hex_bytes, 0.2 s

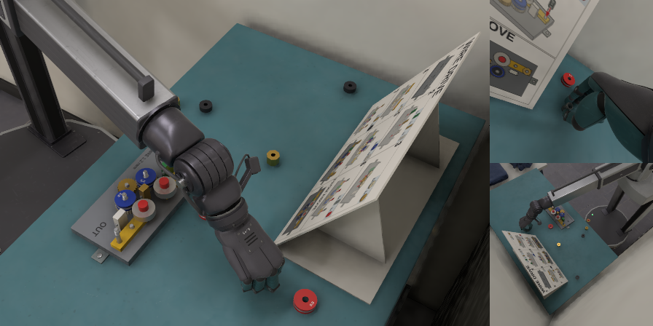R 33 868 469, 0 100 0, 68 0 -73, 9, tips 16 36 121, 23 62 123, 6 57 122, -8 30 75, -17 31 66. Base. Camera 890, 1 77 63, 100 -1 0

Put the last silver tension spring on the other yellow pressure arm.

80C7FC756800800800FFF8008008008008008008008008008077F87EB8047F37D2800800800
